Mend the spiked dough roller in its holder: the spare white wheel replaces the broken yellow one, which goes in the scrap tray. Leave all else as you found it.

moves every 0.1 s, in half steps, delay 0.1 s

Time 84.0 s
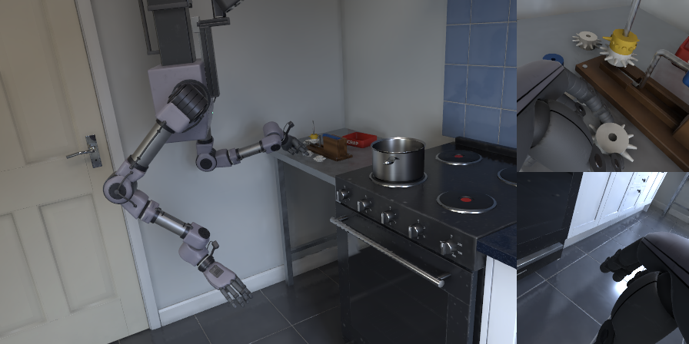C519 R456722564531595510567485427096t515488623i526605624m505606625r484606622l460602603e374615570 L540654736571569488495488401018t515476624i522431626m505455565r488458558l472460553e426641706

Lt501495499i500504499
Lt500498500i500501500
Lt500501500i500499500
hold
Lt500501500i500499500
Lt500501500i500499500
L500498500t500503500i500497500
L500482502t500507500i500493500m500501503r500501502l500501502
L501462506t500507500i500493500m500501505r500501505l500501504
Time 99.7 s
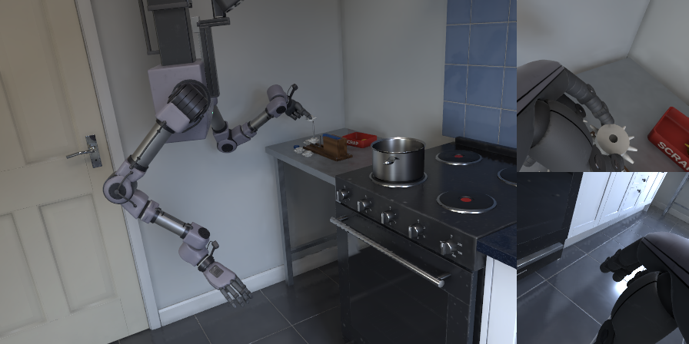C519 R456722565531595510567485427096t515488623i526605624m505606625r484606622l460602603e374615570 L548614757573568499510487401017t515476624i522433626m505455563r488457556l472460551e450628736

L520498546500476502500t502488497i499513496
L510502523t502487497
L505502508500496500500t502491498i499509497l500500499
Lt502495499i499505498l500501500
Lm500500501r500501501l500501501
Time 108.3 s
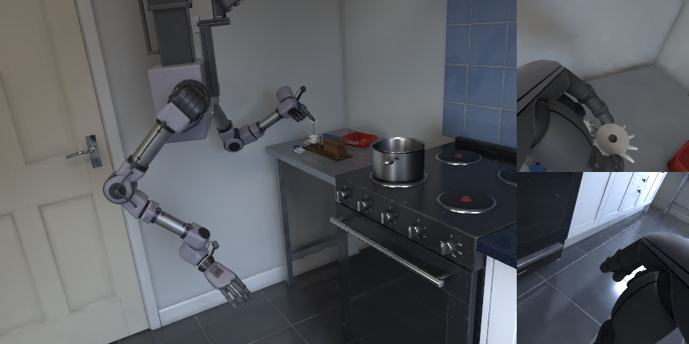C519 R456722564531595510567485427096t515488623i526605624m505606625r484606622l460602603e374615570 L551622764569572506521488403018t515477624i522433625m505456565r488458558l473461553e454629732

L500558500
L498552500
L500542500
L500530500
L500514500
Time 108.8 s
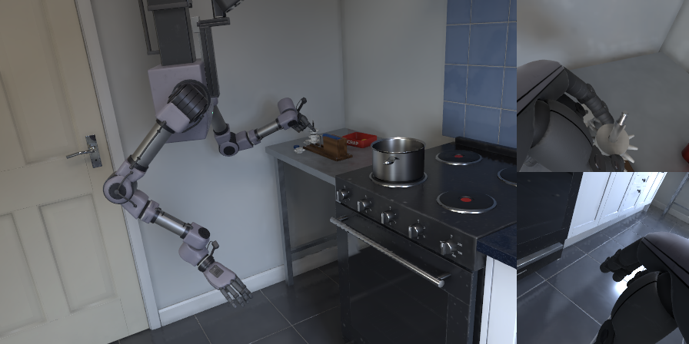C519 R456722564531595510567485427096t515488623i526605624m505606625r484606622l460602603e374615570 L551635764569572506521488403018t515477624i522433625m505456565r488458558l473461553e450632728

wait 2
L500500500t501495499i500504499m500500501
Lt500498500i500501500m500500501
Lt500501500i500499500m500500499
Lm500500499
Lt500501500
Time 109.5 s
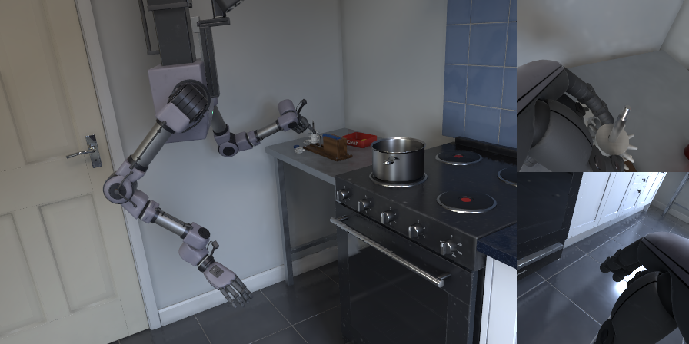C519 R456722564531595510567485427096t515488623i526605624m505606625r484606622l460602603e374615570 L551635764569572506521488403020t514478624i522431626m505456565r488458558l473461553e449632728

L500498500t500501500i500499500
L494484499t500503500i500497500
L484472499t501506500i501493500m500500503r500501502l500501502
L466472499t501506500i501492500m500501506r500501505l500501504
L452480502m500500506r500501505l500501505
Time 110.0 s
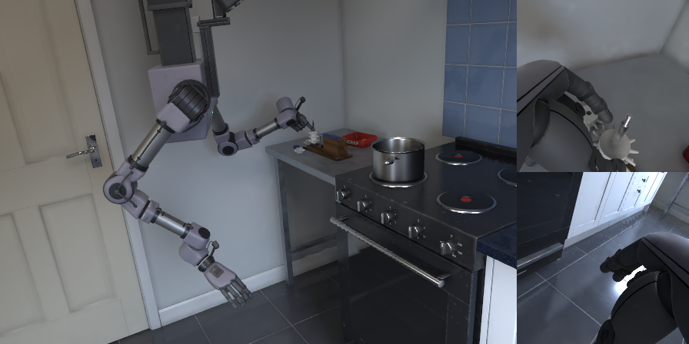C519 R456722564531595510567485427096t515488623i526605624m505606625r484606622l460602603e374615570 L548631763569572506521488403028t515483625i523424626m505456568r489459560l473462555e447631732

L455490512500496500500m500500505r500501505
L467500529500492500500m500500503l500500502
L483512550500486500500m500500502r500500502l500500501
L492524563500482500500l500500501
L496542561500478500500m500500501
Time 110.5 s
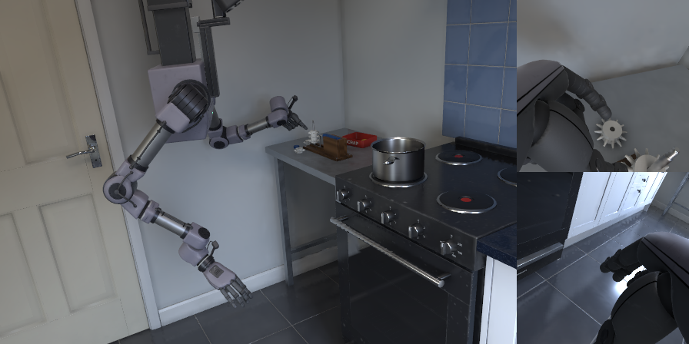C519 R456722564531595510567485427096t515488623i526605624m505606625r484606622l460602603e374615569 L540632773568572513530488405031t515485624i523422626m505456574r489460566l473462559e438625743

L497558551500476500500
L503568536500478500500
L513570527500482500500
L522556520502490500500
L526540516
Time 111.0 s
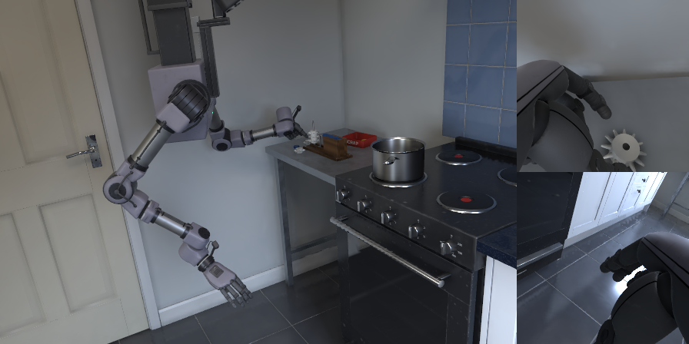C519 R456722564531595510567485427096t515488623i526605624m505606625r484606622l460602603e374615570 L542648783565572524545488412031t515485624i523422626m505456574r489460566l473462559e443629736

L519520508
hold
hold
hold
hold
L504504504500502500500t500498500i500502500
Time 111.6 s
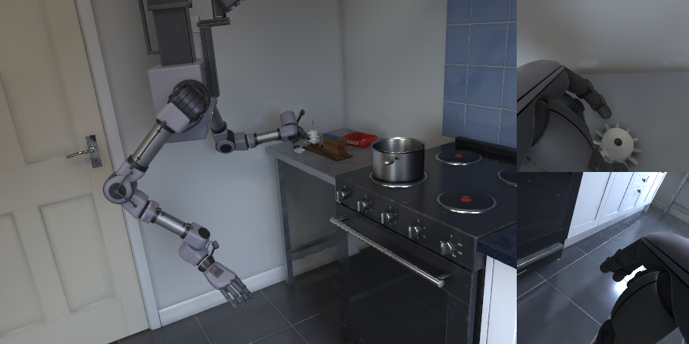C519 R456722564531595510567485427096t515488623i526605624m505606625r484606622l460602603e374615570 L544651784565572524545489412031t515485624i523422626m505456574r489460566l473462559e446630734

L507510505500506500500t500495500i500505500
L509514505500506500500
L508514503500506500500t500495500i500505500
L506510501t500496500i500505500
L502504500500502500500t500496500i500505500
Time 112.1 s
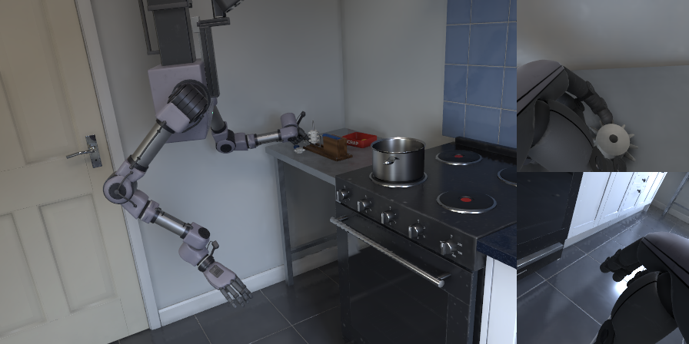C519 R456722564531595510567485427096t515488623i526605624m505606625r484606622l460602603e374615570 L546654785566572521541489410022t515479625i523429626m505456574r489460566l473462559e446630734

L500500500t500496500i500505500
Lt500495500i500506500
Lt500495500i500506500
Lt500499500i500507500
Li499508499
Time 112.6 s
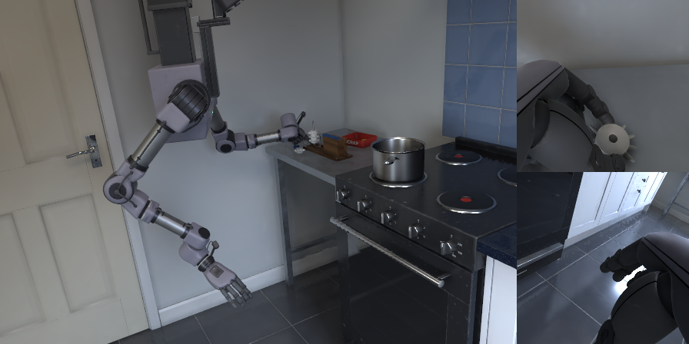C519 R456722564531595510567485427096t515488623i526605624m505606625r484606622l460602603e374615570 L546653785566572521541489410018t515477625i522433627m505456574r489460566l473462559e446630734

L500500500t500493499i499506498
L500490500t501486497i499509497m500500498r500500498l500500498
L500474500t501481495i499513495m500500497r500500497
L502456500t502485496i499512496m500500497r500500497l500500497
L502444498t502491498i499509497m500500497r500500497
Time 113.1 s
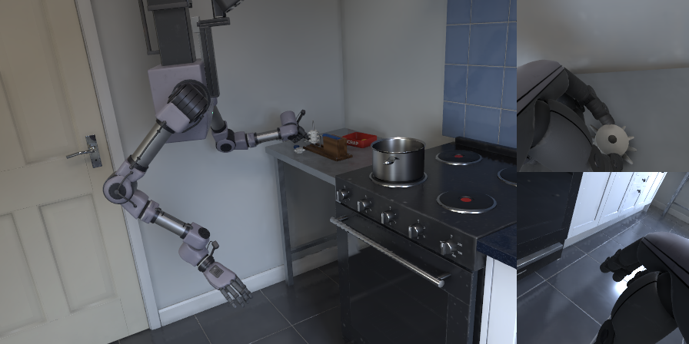C519 R456722564531595510567485427096t515488623i526605624m505606625r484606622l460602603e374615570 L546649785566572521541489410015t513475624i522434626m505456571r489460563l473462557e446629736

L502430496500506500500t503493499i499508498m500500497r500500497l500500498
L501418492500510500500m500500497r500500497l500500498
L503410490500512500500m500500497r500499498l500499498
L505406487500512500500
L505410487500512500500
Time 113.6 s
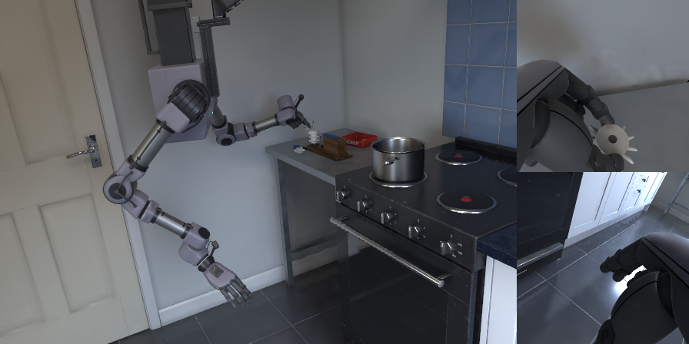C519 R456722564531595510567485427096t515488623i526605624m505606625r484606622l460602603e374615570 L547627782568572516534489407016t515476625i522434626m505456567r488459559l473461554e447622746

L503422486500512500500
L506444475498510500500
L508462461498508500500
L515480442500508500500
L516494432500510500500
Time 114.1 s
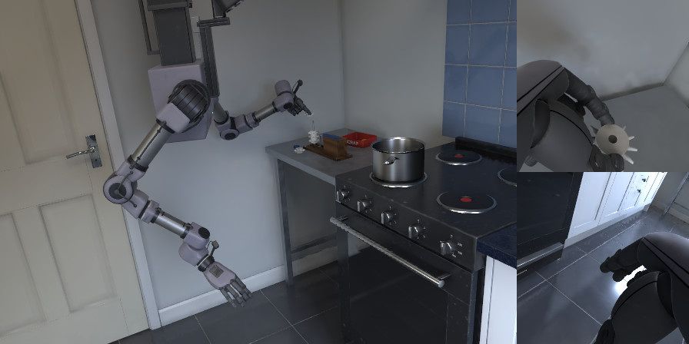C519 R456722565531595510567485427096t515488623i526605624m505606625r484606622l460602603e374615570 L549614774569572510526488404016t515476625i522434626m505456567r488459559l473461554e453620746

L514500436500508500500t502491498l500500499
L510502453500506500500t502492498
L506500475
L503500492
hold
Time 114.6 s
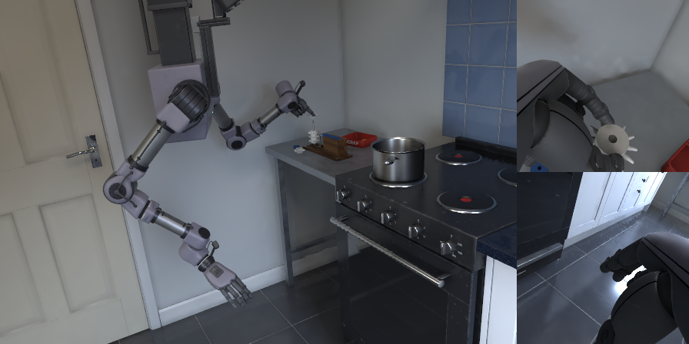C519 R456722564531595509567485427096t515488623i526605624m505606625r484606622l460602603e374615570 L551614763569572506521488403016t515476624i522434626m505456567r488459559l473461553e458627734

hold
L500510502
L498520502
L498524502
L498522500
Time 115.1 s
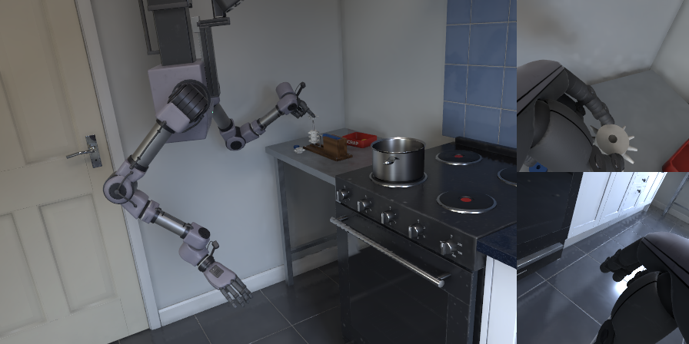C519 R456722564531595510567485427096t515488623i526605624m505606625r484606622l460602603e374615570 L551617764569572506521488403016t515476624i522434626m505456567r488459559l473461553e457628734

L500522500
L500530500
L500542500
L500550500
L500544500
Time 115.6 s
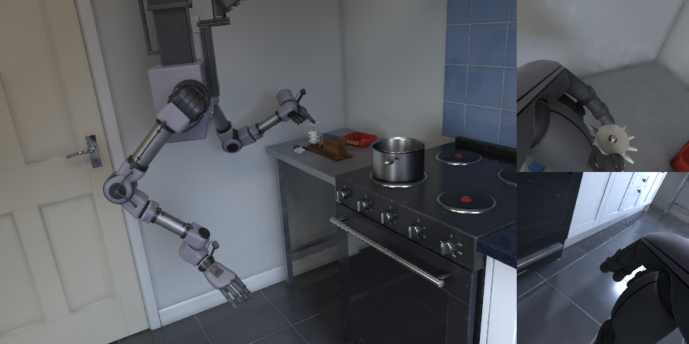C519 R456722564531595510567485427096t515488623i526605624m505606625r484606622l460602603e374615570 L551626764569572506521488403016t515476624i522434626m505456567r488459559l473461553e452630731

L500532500
L500518500
hold
hold
Lt501494499i499506498
Lt501498500i500502500
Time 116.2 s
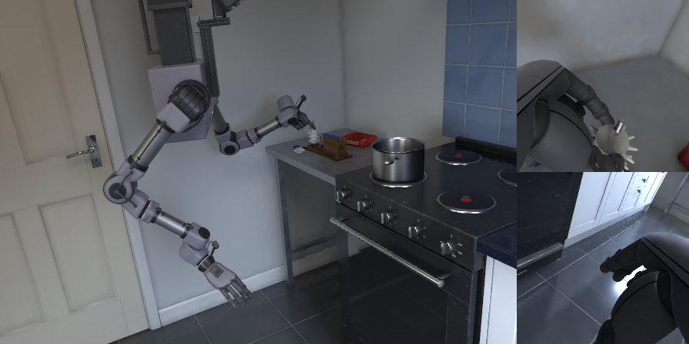C519 R456722564531595510567485427096t515488623i526605624m505606625r484606622l460602603e374615570 L551630764569572506521488403016t515476624i522434626m505456567r488459559l473461553e451631730

Lt500501500i500499500
hold
Lt500501500i500499500
L500498500t500501500i500499500
L494484499t500503500i500497500
L486472497t500506500i501491500m500500502r500501502l500501502
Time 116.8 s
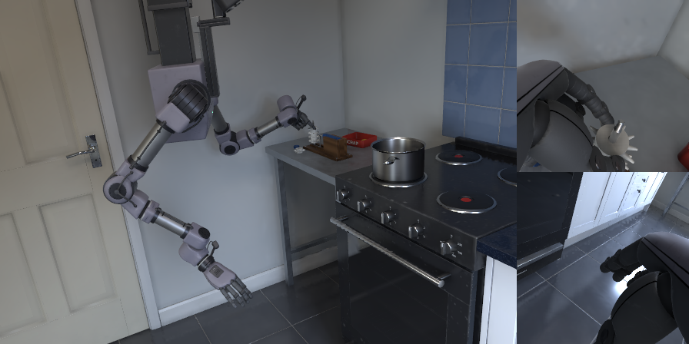C519 R456722564531595510567485427096t515488623i526605624m505606625r484606622l460602603e374615570 L551629764569572506521488403020t515479625i522432626m505456567r488459559l473461553e451631730

L468472497t500509500i501490500m500500505r500501504l500501504
L451482494t500506500m500500506r500501505l500501505
L443502489t500502500r500500504
L444520485t500499500m500500503r500500503l500500502
L446544477l500500501
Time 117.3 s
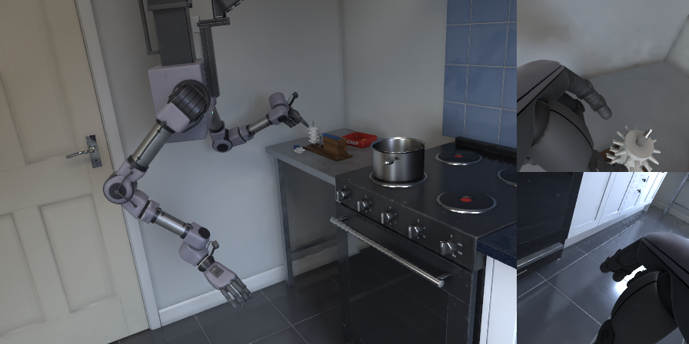C519 R456722564531595510567485427096t515488623i526605624m505606625r484606622l460602603e374615570 L539627762569572507521488403032t515486625i523422626m505457573r489460565l473463558e439629737

L447562471l500500501
L447570467
L451566468
L464560477
L482554484
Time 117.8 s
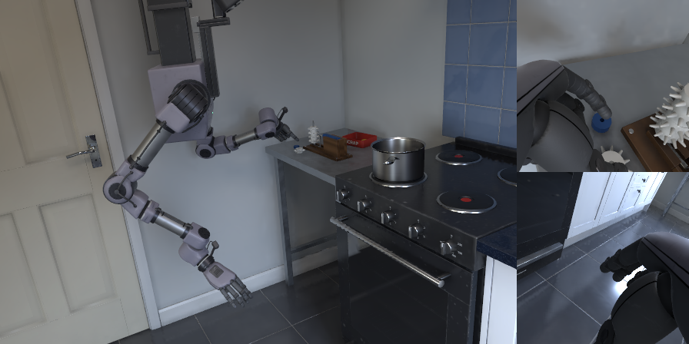C519 R456722564531595509567485427096t515488623i526605624m505606625r484606622l460602603e374615570 L526643754569572506521488403031t515485625i523422626m505457574r489460566l473463559e421633728

L505542491
L520534496
L518518500
hold
hold
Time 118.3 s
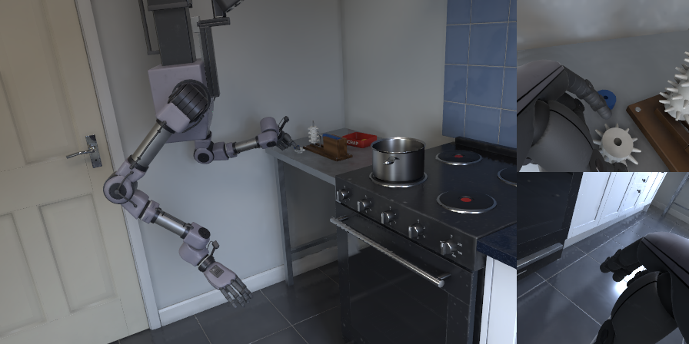C519 R456722564531595510567485427096t515488623i526605624m505606625r484606622l460602603e374615570 L529651753569572506521488403031t515485625i523422626m505457574r489460566l473463559e422636721

L500500500
L502502500t500498500i500503500
L504506500t500495500i499506500
L506510501i499506500
L510514503t500495500i499507500
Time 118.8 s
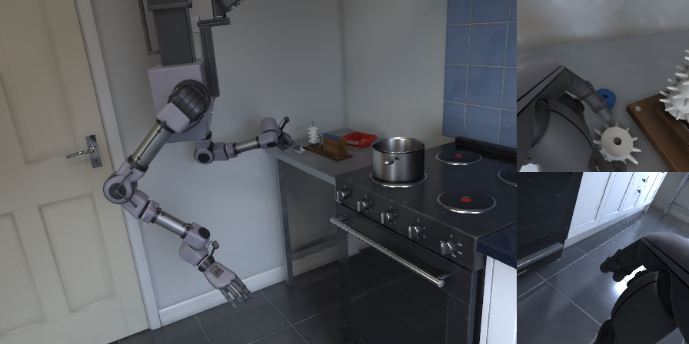C519 R456722564531595510567485427096t515488623i526605624m505606625r484606622l460602603e374615570 L529652753569572506521488403025t515481625i523427626m505457574r489460566l473463559e423636721

L510514503t500496500i499507500
L506508501t500496500i499507500
Lt500495500i499507500
L500502498t500499500i499508499
Lt500498500i500505499
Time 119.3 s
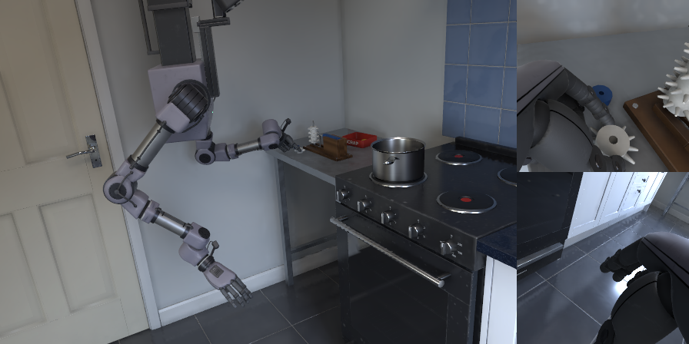C519 R456722564531595510567485427096t515488623i526605624m505606625r484606622l460602603e374615570 L531653754569572507521488403018t515478625i522435627m505457574r489460566l473463559e424637720

Lt500493498i499508497m500500499
L500502500t501487497i499512496m500500497r500500497l500500498
Lt502483496i499515495
L500500500t502484497m500500497r500500497l500500497
L500488500t502485497m500500497r500500497
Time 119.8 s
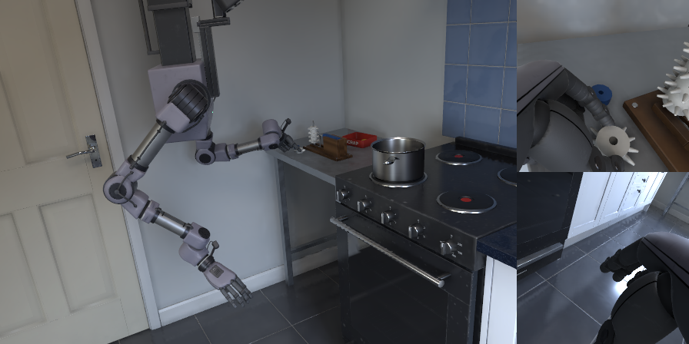C519 R456722564531595510567485427096t515488623i526605624m505606625r484606622l460602603e374615570 L531653753569572506521488403016t514477624i522436626m505457571r489460563l473462557e424637720

L500472500m500500497l500500498
L502452502t502490498i499510497m500500497r500500497l500500498
L506438503t502493499i499507498m500500497r500499497l500500498
L515424507m500500497l500499498
L523412512m500499498r500499499
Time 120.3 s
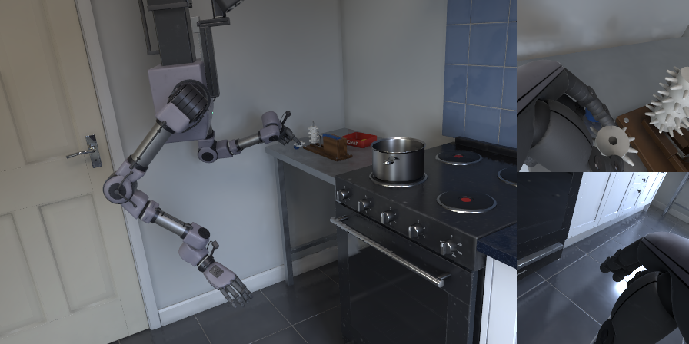C519 R456722564531595510567485427096t515488623i526605624m505606625r484606622l460602603e374615570 L532641754569572506521488403017t514478624i522436626m505456566r488459558l473462554e429635725

L530400515r500499500l500499499
L532400515
L532408515m500500501
L534422517
L542448522
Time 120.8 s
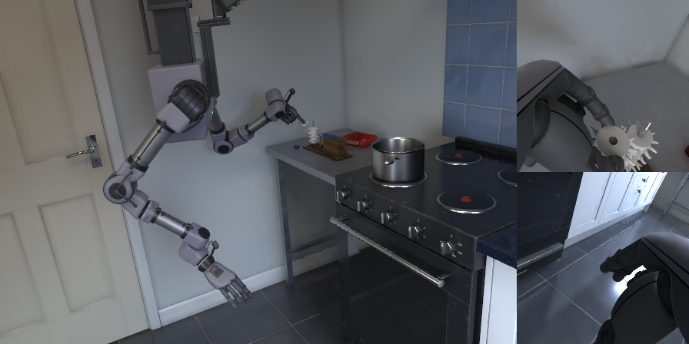C519 R456722564531595510567485427096t515488623i526605624m505606625r484606622l460602603e374615570 L540617758569572506521488403017t514478625i522436626m505456566r488458558l473461553e447629735

L551468525
L550490523
L544504520
L525508512t502491498i499509497
L509504505t502489498i499510497m500500499r500500499l500499499
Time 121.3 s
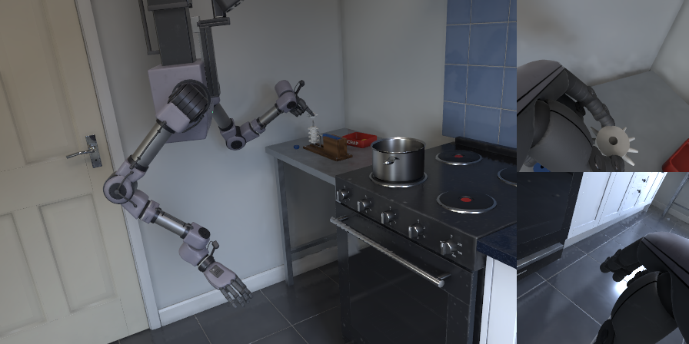C519 R456722564531595510567485427096t515488623i526605624m505606625r484606622l460602603e374615570 L551614763569572506521488403017t514478624i522436626m505456566r488458558l473461553e458627734

Lt502492499i499507498
Lr500500501
Lr500500501l500500501
L498508502m500500501
L498518504
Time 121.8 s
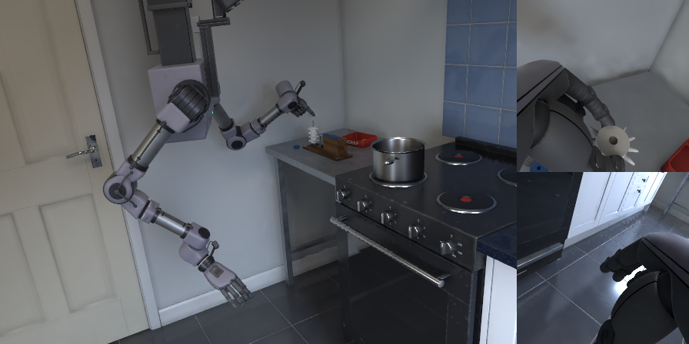C519 R456722564531595510567485427096t515488623i526605624m505606625r484606622l460602603e374615570 L551614764569572506521488403017t515478625i522436626m505456565r488458558l472460553e458627734

L498522504
L498522502
L500526500
L500532500
L500534500
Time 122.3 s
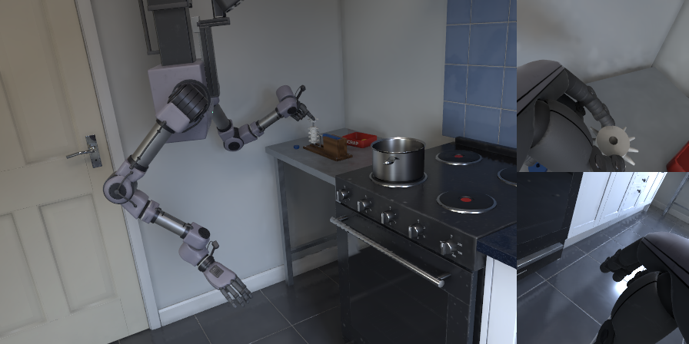C519 R456722564531595510567485427096t515488623i526605624m505606625r484606622l460602603e374615570 L551621764569572506521488403017t515478625i522436626m505456566r488458558l472460553e454629733

L500528500
L500518500
hold
L500500500
hold
Lt501494499i499505499
Lt500498500i500502500
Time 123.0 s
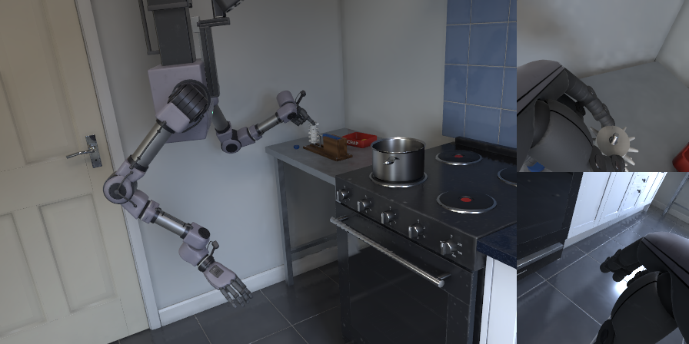C519 R456722564531595510567485427096t515488623i526605624m505606625r484606622l460602603e374615570 L551625764569572506521488403017t515478625i522436626m505456566r488458558l472460553e452630732

Lt500501500i500500499
Li500500499
Lt500501500i500499500
Lt500501500i500499500
L498498500t500503500i500497500
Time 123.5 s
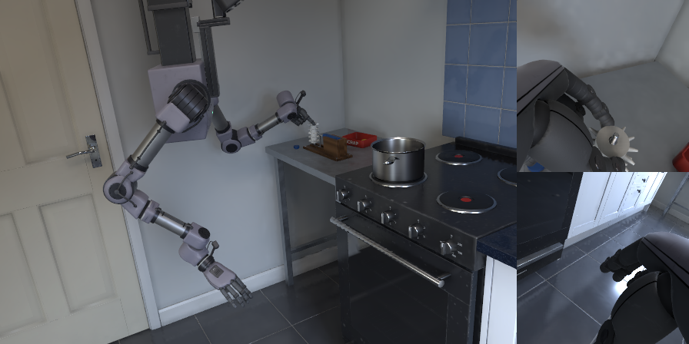C519 R456722564531595510567485427096t515488623i526605624m505606625r484606622l460602603e374615570 L551625764569572506521488403020t514479625i522434626m505456566r488458558l472460553e452630732

L492484499t501506500i501492500m500500502r500501502l500501502
L484472497t501507500i501490500m500501505r500501505l500501504
L466472497t500504500m500500506r500501505l500501504
L452484498500500502500t500500499m500500505r500501504l500501504
L450502501501506512500t500498500m500500503r500501503
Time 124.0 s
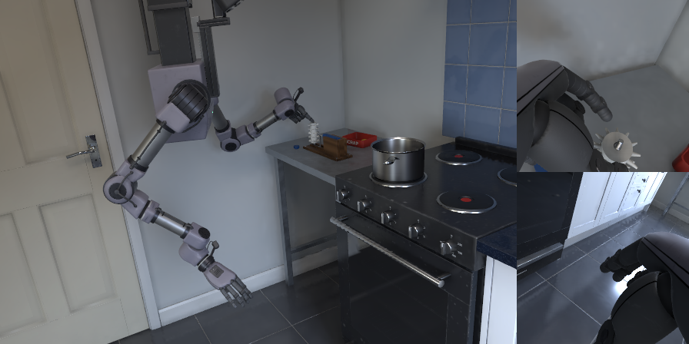C519 R456722564531595510567485427096t515488623i526605624m505606625r484606622l460602603e374615570 L546620764569572506521488403031t515486625i523424626m505456571r489459563l473462557e447627738

L462516506502512522500t500498500
L475532510503518534500m500500501
L481546514506522542500
L483554516506526546500
L483556516504526548500
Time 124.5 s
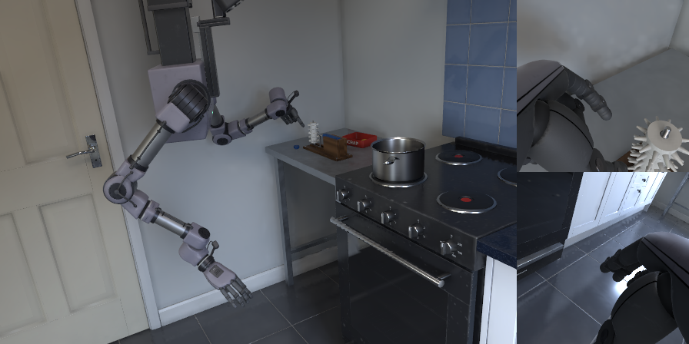C519 R456722564531595510567485427096t515488623i526605624m505606625r484606622l460602603e374615570 L537628766549587501509496401029t515484625i523423626m505456574r489460566l473462559e442623746

L483556516504526548500
L485554513506524546500
L487552511506524546500
L489548509506522544500
L491548507505516528500
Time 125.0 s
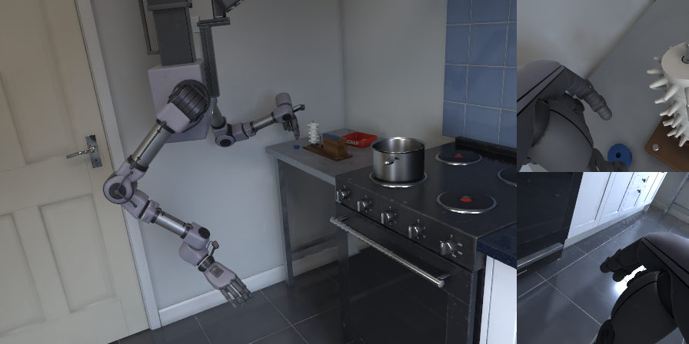C519 R456722564531595510567485427096t515488623i526605624m505606625r484606622l460602603e374615570 L531643769508600499487500401029t515484625i523423626m505456574r489460566l473462559e448626740

L492546505
L494530505
hold
L502500500
hold
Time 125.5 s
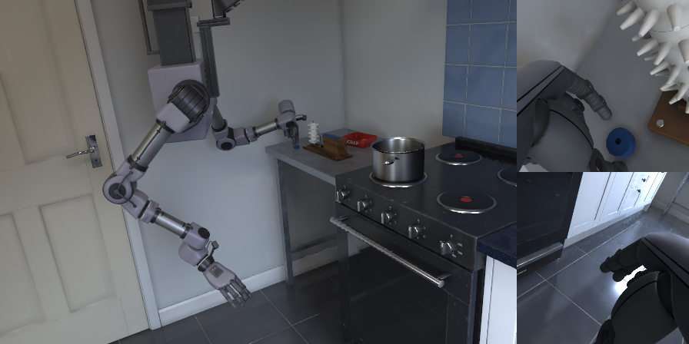C519 R456722564531595510567485427096t515488623i526605624m505606625r484606622l460602603e374615570 L530651770500600500482500402029t515484625i523423626m505456574r489460566l473462559e447628738

Lt500498500i500502500
L500506500t500495500i500505500
L502512500t500495500i500505500
L502518498t500495500i500505500
L502516498t500495500i500505500
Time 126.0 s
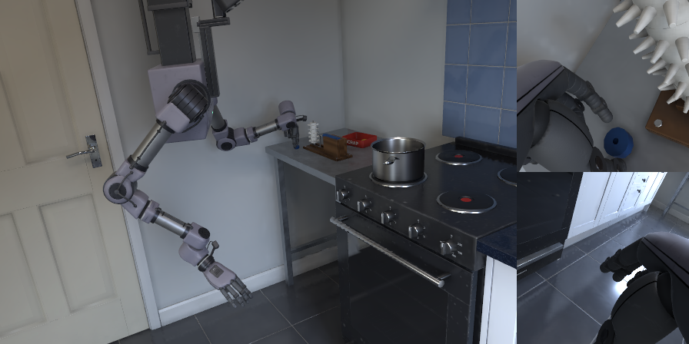C519 R456722564531595510567485427096t515488623i526605624m505606625r484606622l460602603e374615570 L530652770500600500482500402022t515479625i523428626m505456574r489460566l473462559e447628737

L500510500t500496500i500505500
Lt500495500i500506500
Lt500495500i500506500
Lt500495500i500506500
Lt500495498i499505498
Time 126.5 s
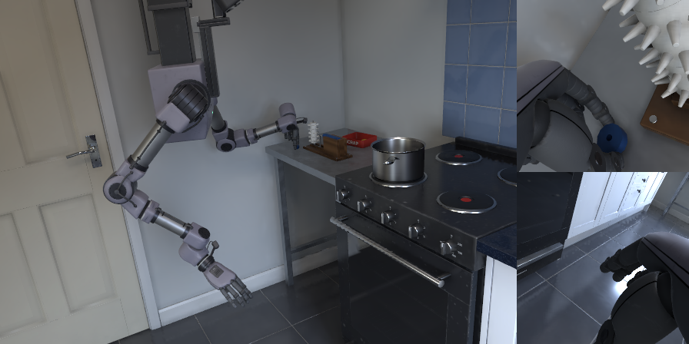C519 R456722564531595510567485427096t515488623i526605624m505606625r484606622l460602603e374615570 L530654770500600500482500402014t515474625i522435626m505456574r489460566l473462559e447629736

Lt501489497i499510496m500500497r500499498l500500498
Lt502485496i499514495r500500497
Lm500500497r500500497l500500497
L502492500t503485496m500500497r500500497
L502482500m500500497r500500497l500500498
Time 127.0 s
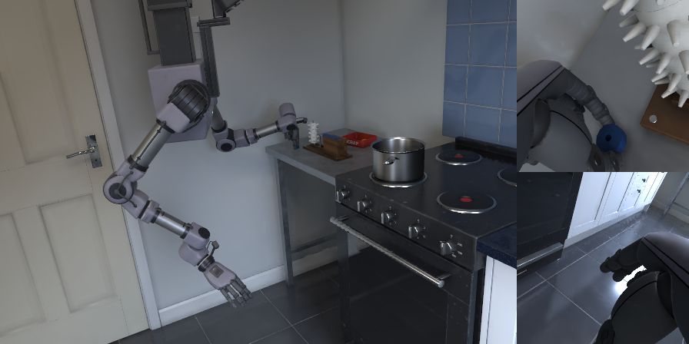C519 R456722564531595510567485427096t515488623i526605624m505606625r484606622l460602603e374615570 L530654770500600500482500402012t514473624i522436625m505456571r489460563l473462556e447629736

L500472500i499514495m500500497r500500497l500500498
L500466500
L500468500m500500497r500499497l500499498
L500472500
L500484500m500500497r500499498l500499498
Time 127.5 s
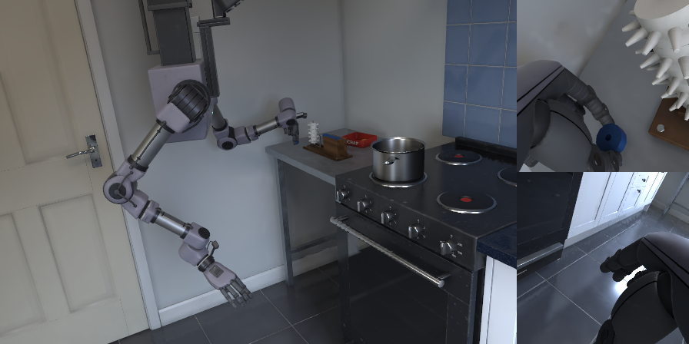C519 R456722564531595510567485427096t515488623i526605624m505606625r484606622l460602603e374615570 L530647770501600500482500402012t514472624i522436625m505456566r488459558l473462553e448627739

hold
Lm500499498r500499499l500499498
hold
hold
R500494500e500494500 L500494500e502492500
R500482500e500482500 L500482500e502482500
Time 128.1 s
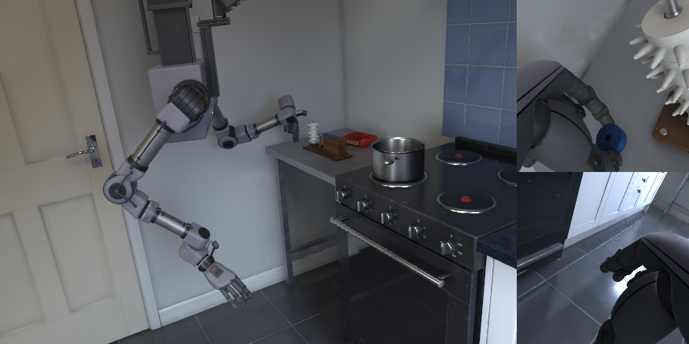C519 R456722564531595510567485427096t515488623i526605624m505606625r484606622l460602603e374615570 L530645770500600500482500402012t514472624i522436625m505455563r488458556l472460551e449626739

R500468500e500468500 L500468500e502468500
R500458500e500458500 L500458500e502458502
R500448500e496452496 L500448502e502452504
R500450500e496452496 L500450500e504454504
R500456500e498456498 L500454500e502456502
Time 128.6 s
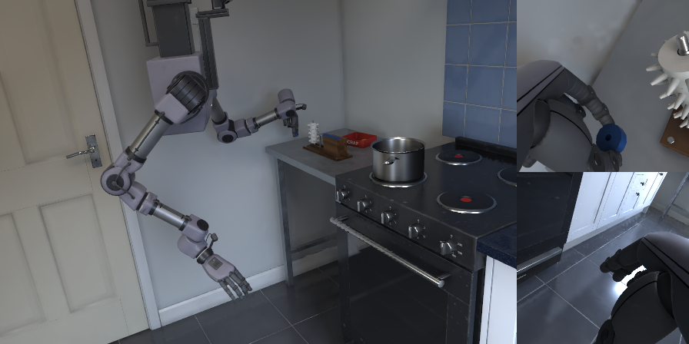C519 R456711564531595510567485427096t515488623i526605624m505606625r484606622l460602603e373604569 L530635770500600500482500402012t514472624i522436625m505455563r488458556l472460551e449616740

R500458500e500458500 L500458500e502458500
R500458500e500458500 L500458500e502458500
R500458500e500458500 L500458500e502458500
R500456500e500456500 L500456500e502456500
R502458500e500458500 L500458500e500458500
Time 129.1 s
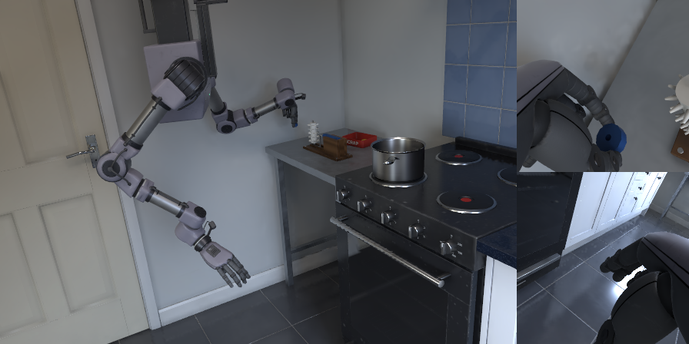C519 R456700564531595510567485427096t515488623i526605624m505606625r484606622l460602603e373593569 L530623770500600500482500402012t514472624i522436625m505455563r488458556l472460551e449604740

R502458500e500458500 L500458500e500458500
R500460500e502458500 L500460500e500458500
R500460500e502458502 L500460500t504486496r500499500l500499500e500458498
R500456500e500456500 L498456500e500456500
R500456500e500456500 L500458500e500456500
